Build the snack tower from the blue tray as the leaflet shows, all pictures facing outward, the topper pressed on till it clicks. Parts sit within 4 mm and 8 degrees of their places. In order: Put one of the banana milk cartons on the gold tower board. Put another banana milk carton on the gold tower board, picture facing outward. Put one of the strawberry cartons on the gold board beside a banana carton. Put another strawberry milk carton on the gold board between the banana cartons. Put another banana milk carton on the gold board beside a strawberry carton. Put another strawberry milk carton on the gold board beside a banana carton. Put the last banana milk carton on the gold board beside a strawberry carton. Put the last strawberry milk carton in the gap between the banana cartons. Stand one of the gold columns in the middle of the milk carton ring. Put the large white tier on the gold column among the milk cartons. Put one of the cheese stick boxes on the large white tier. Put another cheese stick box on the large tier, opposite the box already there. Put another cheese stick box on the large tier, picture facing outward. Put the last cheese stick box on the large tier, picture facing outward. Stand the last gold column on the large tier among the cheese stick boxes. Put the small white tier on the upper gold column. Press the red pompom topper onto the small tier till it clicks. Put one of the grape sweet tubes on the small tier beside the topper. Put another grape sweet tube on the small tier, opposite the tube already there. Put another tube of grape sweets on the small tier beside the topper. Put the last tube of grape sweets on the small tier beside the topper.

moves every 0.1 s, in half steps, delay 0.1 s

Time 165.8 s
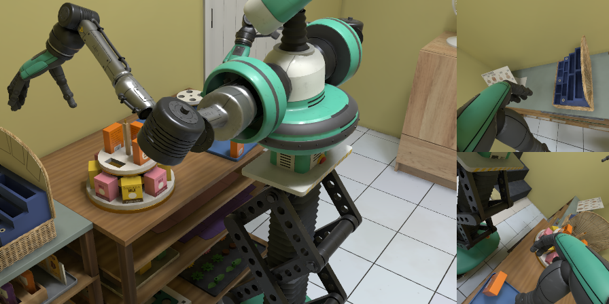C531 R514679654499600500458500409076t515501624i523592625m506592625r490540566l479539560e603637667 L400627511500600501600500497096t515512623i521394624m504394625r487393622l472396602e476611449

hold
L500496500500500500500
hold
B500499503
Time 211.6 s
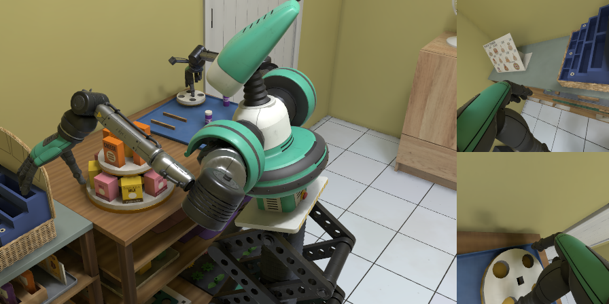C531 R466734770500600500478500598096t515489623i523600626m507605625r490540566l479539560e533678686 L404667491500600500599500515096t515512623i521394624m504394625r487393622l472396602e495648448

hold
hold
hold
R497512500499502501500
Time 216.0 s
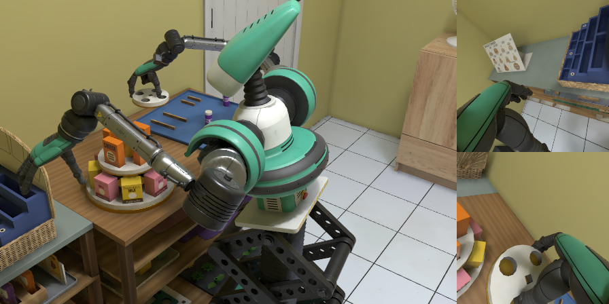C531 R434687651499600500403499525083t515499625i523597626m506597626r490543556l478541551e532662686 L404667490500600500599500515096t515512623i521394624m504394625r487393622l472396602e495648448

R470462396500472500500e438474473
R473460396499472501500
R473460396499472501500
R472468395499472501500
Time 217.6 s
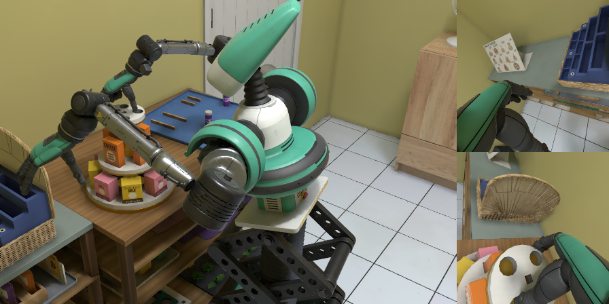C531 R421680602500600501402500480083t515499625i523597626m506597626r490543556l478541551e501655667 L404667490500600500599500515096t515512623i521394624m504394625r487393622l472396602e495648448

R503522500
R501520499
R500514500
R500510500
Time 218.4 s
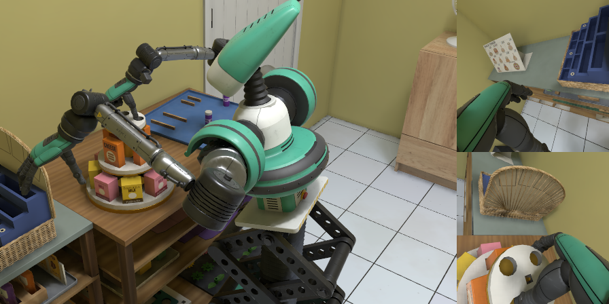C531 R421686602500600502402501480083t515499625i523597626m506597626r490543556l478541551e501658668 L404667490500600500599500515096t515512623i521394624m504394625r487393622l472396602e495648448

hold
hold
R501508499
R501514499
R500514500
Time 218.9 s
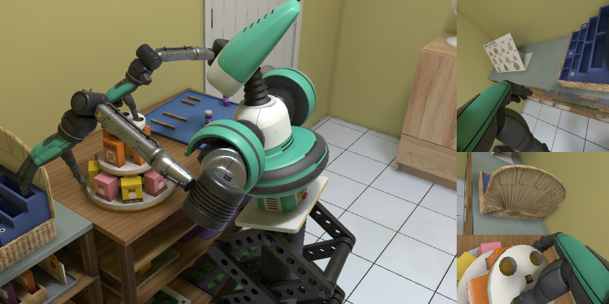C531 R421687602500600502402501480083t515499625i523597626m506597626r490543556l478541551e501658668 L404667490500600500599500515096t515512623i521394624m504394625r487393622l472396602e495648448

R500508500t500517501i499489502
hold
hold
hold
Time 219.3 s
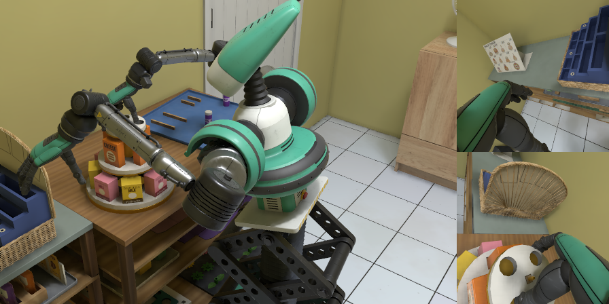C531 R421689602500600502402501479083t515499625i523597626m506597626r490543556l478541551e501659669 L404667490500600500599500515096t515512623i521394624m504394625r487393622l472396602e495648448

Rt500508501i500495501m500496500
Rt501500500i500500499m500500501
Rt500499500i500501500m500501500
Rt500499500i500502500m500502500
Rt500499500i500499501m500502500
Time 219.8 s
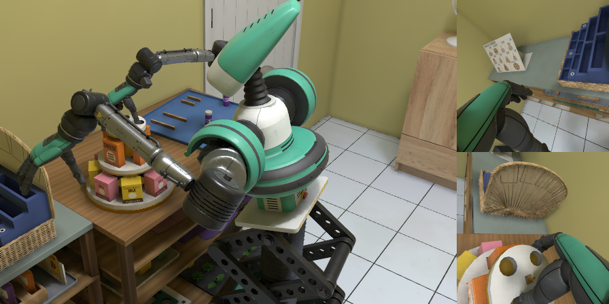C531 R421689602500600502402501480087t515497625i524599626m506599626r490543556l478541551e501659669 L404667490500600500599500515096t515512623i521394624m504394625r487393622l472396602e495648448

Ri500501500
Rm500501500
hold
R501486501t500497500i499501500m500503500
R501458501i499501500
R507436507t500504500i500496500m500496499r500498510l501498509e506468497
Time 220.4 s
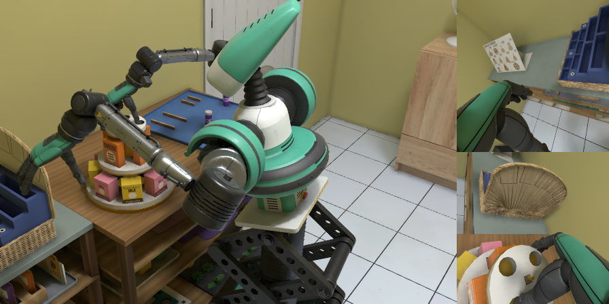C531 R421687602501600501402501480093t515494625i523602626m506602626r490543556l478541551e501659668 L404667490500600500599500515096t515512623i521394624m504394625r487393622l472396602e495648448

R518426522t500511500i501490500m500491499e515466505
R534442548500502500500i501490499m500490499e538478525
R555468572500504500500t500507499i500491499m500490500
R570492588500504500500t500505500i500498500m500495500
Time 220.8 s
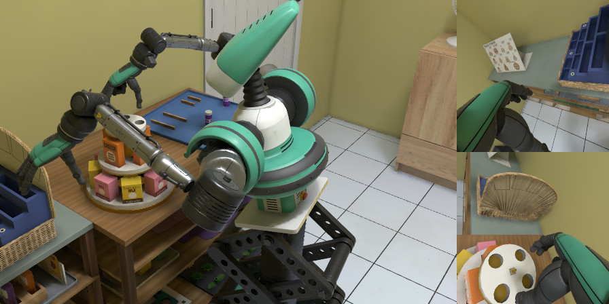C531 R426675609500600502402500480073t515504625i524591625m506593625r490541565l479539559e505654670 L404667490500600501599500515096t515512623i521394624m504394625r487393622l472396602e495648448

R575500591500504500500t500501500i500498500m500499500
R577504587499504499500t500502500i500498500m500499500
R580512584500504497500t500509500i500494500m500495500r500500499l500500499e602520544
R581520583500504497500t499500500i500499500m500498500r500499501l500499500
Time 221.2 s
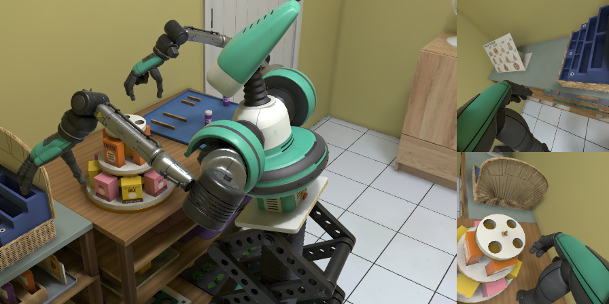C531 R441675627500600501401500483067t515507625i524588625m506590625r490541566l479539560e522658682 L404667491500600500599500515096t515512623i521394624m504394625r487393622l472396602e495648448

R581522580500504500500t500498500m500499500
R584524577500504500500r500500501
R586526576501504499500
R586524576500504497500
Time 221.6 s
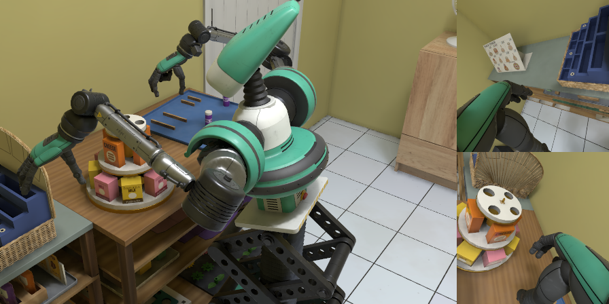C531 R458680643499600501401499486065t515507625i524587625m506587625r490540566l479539560e546663688 L404667491500600500599500515096t515512623i521394624m504394625r487393622l472396602e495648448

R587524574500504497500
R589524573499504499500
R590524572500504500500
R590522569500504500500
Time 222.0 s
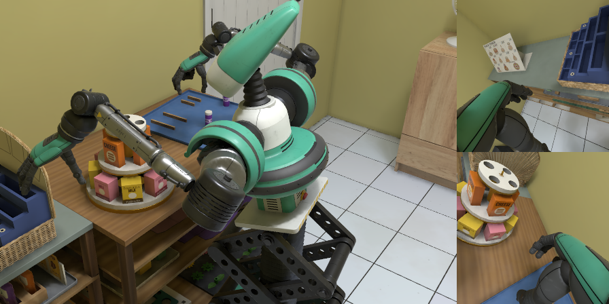C531 R475685659499600501401499489065t515507625i524587625m506587625r490540566l479539560e572668686 L404667490500600501599500515096t515512623i521394624m504394625r487393622l472396602e495648448

R590522569501504499500
R590522569500506497500e594516439
R590522569e581520437
R592522567499504499500e571520435
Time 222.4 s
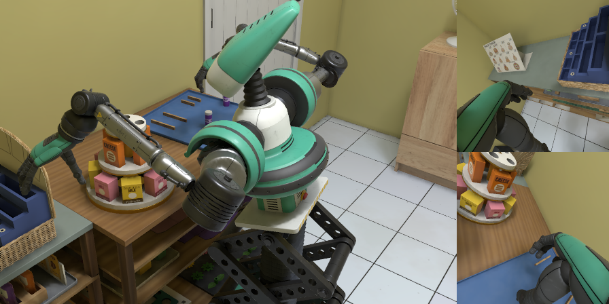C531 R494690673499600501400499493065t515507625i524587625m506587625r490540566l479539560e595670674 L404667490500600501599500515096t515512623i521394624m504394625r487393622l472396602e495648448

R592524567500504500500
R592524567500504500500
R592524567500504500500
R590526566500504497500e532516453
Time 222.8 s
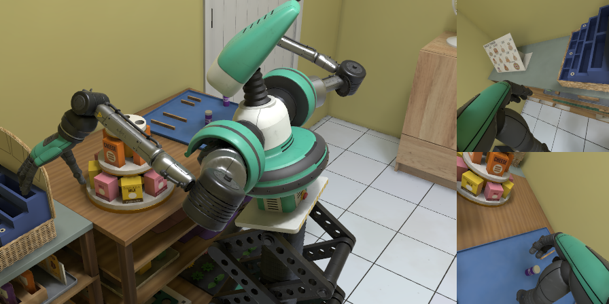C531 R513695687499600501400499495065t515507625i524587625m506587625r490540566l479539560e608674660 L404667490500600500599500515096t515512623i521394624m504394625r487393622l472396602e495648448

R590526566500506497500e524516461
R589526567e516512471
R590528569500504500500e513508473
R587532569500504500500e507508485
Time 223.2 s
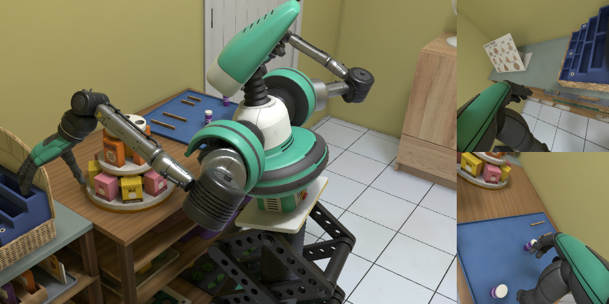C531 R531700701499600500400499498065t515507625i524587625m506587625r490540566l479539560e614677651 L404667490500600500599500515096t515512623i521394624m504394625r487393622l472396602e495648448

R586534570501506499500
R579538566
R571548557501504499500
R550552541
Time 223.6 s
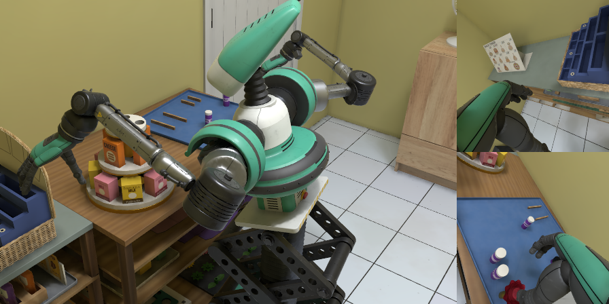C531 R548708715499600501400499502065t515507625i524587625m506587625r490540566l479539560e615678649 L404667490500600500599500515096t515512623i521394624m504394625r487393622l472396602e495648448

R523554522
R506542506
R500522500
R499504499500500500500
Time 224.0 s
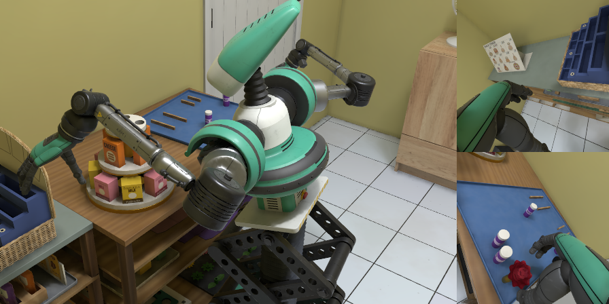C531 R553718720499600501400499503065t515507625i524587625m506587625r490540566l479539560e615679649 L404667491500600500599500515096t515512623i521394624m504394625r487393622l472396602e495648448

hold
hold
R501514499
R503528500
R503544500e499514499
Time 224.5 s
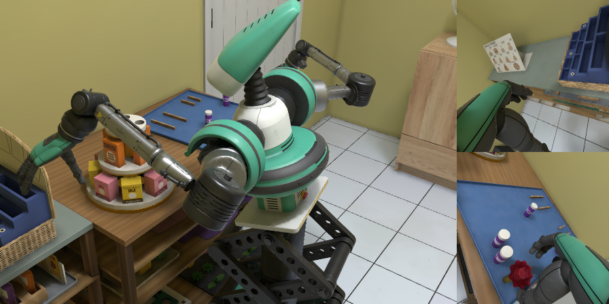C531 R553719720499600501400499503065t515507625i524587625m506587625r490540566l479539560e615679648 L404667490500600500599500515096t515512623i521394624m504394625r487393622l472396602e495648448

R500552500t500502500i500497500m500497500
R500552500t500505500i500495500m500495500
R500540500i500495500m500495500
R500522500t500504500i500495500m500495500
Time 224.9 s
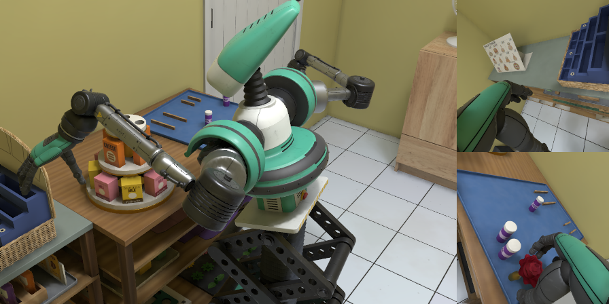C531 R553729720499600500400499502061t515508625i524585625m506585625r490540566l479539560e615682648 L404667491500600500599500515096t515512623i521394624m504394625r487393622l472396602e495648448

Rt500504500
Rt500504500r500500499l500501500
Rt500501500i500499500m500499500r500499500
Rt500502500i500498500m500498500r500500499
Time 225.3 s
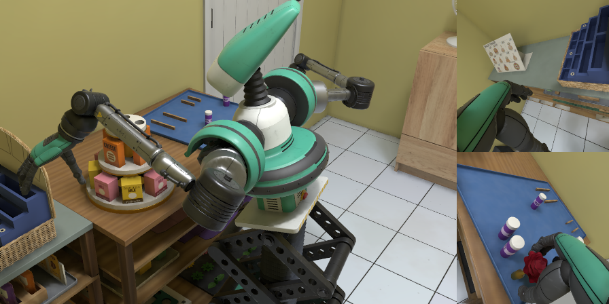C531 R553732720499600501400499503051t515514625i524580625m506580625r490540566l479539560e615682648 L404667490500600500599500515096t515512623i521394624m504394625r487393622l472396602e495648448

Rm500498500r500500501
Rt500507500i500493500m500493500
Rt500512500i500488500m500488500
Rt500512500i500488500m500488500
Rt500511500i500488500m500488500
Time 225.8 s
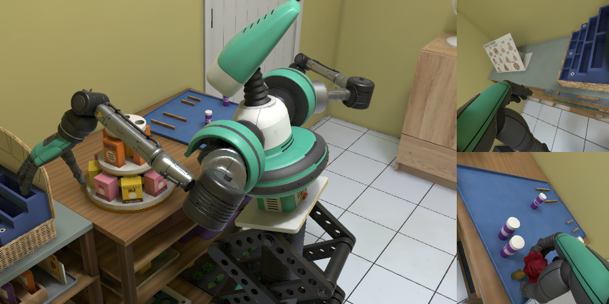C531 R553732720499600501400499503033t515522625i524570625m506570626r490540567l479539560e615682648 L404667490500600500599500515096t515512623i521394624m504394625r487393622l472396602e495648448

Rt500511500i500489500m500489500r500500499
Rt500502499i500499499m500500499
Rt501507497i499497498m500502498r500500497l500500498
Rt503511496i498495497m500501498r500500497l501500497
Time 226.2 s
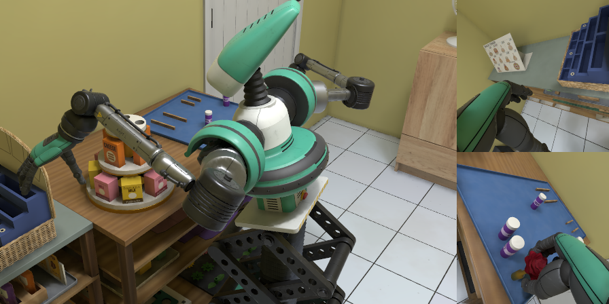C531 R553732720499600501400499503024t514526625i525567626m506562625r490540566l479539560e615682648 L404667490500600500599500515096t515512623i521394624m504394625r487393622l472396602e495648448

R501496499r500500497
R501478499t502508499i499493499m500497500r500500497l501501497
R499456499t501506499m500498500r500500497
R492434494r500500497l500500498
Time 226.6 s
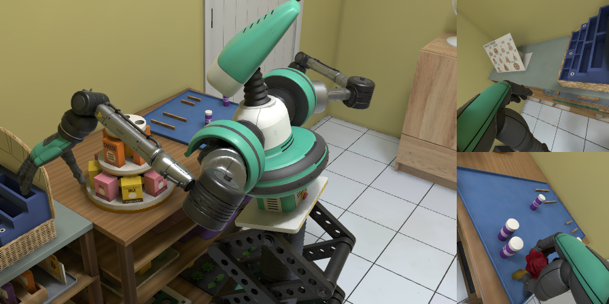C531 R553729719499600501400499503018t516531623i524566625m506561624r490540562l479540556e615682648 L404667491500600500599500515096t515512623i521394624m504394625r487393622l472396602e495648448

R481418485500498500500t501507498i499492498r500500497l500500498
R464412471500496500500l500500498e500490503
R447418456500494500500r500501497l500501498e498492504
R434434442500492500500t501507499l500501498e498494504
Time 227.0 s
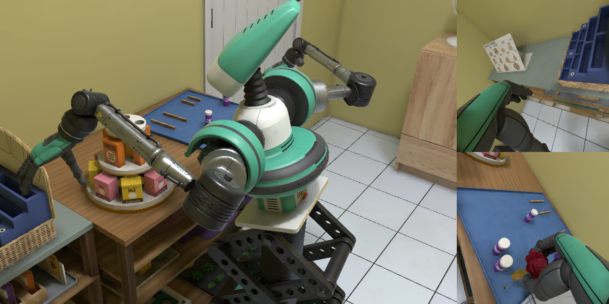C531 R548713715499600501400499501017t515531623i524565625m506560624r490540559l479540553e615679648 L404667490500600500599500515096t515512623i521394624m504394625r487393622l472396602e495648448

R423448433499492499500e497494508
R416456428499492501500
R414462427499490501500r499501499l500501499
R416466428499490501500
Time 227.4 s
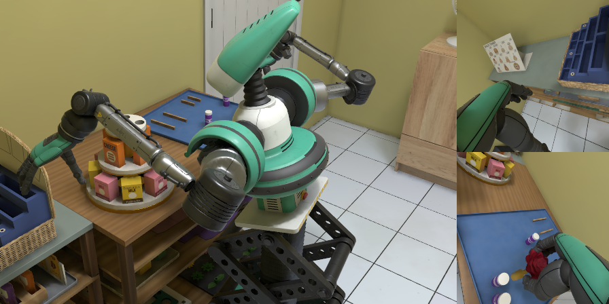C531 R532702701499600501400499495017t515530623i524565625m506560624r490541557l478541552e615678650 L404667490500600500599500515096t515512623i521394624m504394625r487393622l472396602e495648448

R414466427499490501500
R414468427499492501500r500502499
R416468426499492501500e466490549
R414470427499490501500e457492557
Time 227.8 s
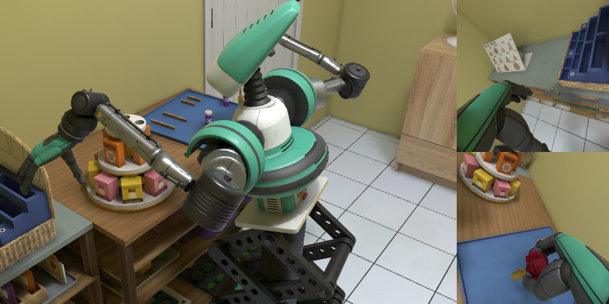C531 R515695686499600501401499489017t515530623i524565625m506560624r490543556l478542551e611674656 L404667490500600500599500515096t515512623i521394624m504394625r487393622l472396602e495648448

R414470427500490500500e447488564
R414470427500490500500e439484566
R416470426499492501500e428484566
R416472426499492501500
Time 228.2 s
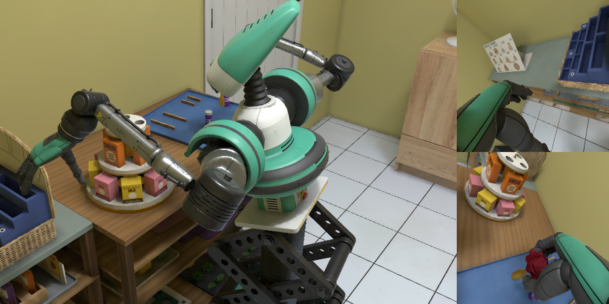C531 R497689670500600501402500482017t515530623i524565625m506560624r490543556l478542551e600672669 L404667490500600500599500515096t515512623i521394624m504394625r487393622l472396602e495648448

R413470426500490503500
R413470426500490503500
R413470426500492500500
R414472427500492500500
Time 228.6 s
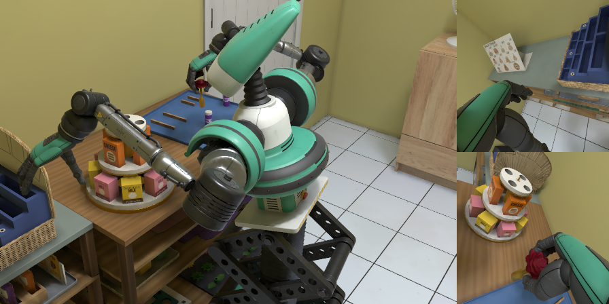C531 R479683655499600500403499475017t515530623i524565625m506560624r490543556l478542551e580668682 L404667491500600500599500515096t515512623i521394624m504394625r487393622l472396602e495648448

R414472427499490501500
R416470426500490503500
R416468426500492503500e377468501
R416466426500492503500
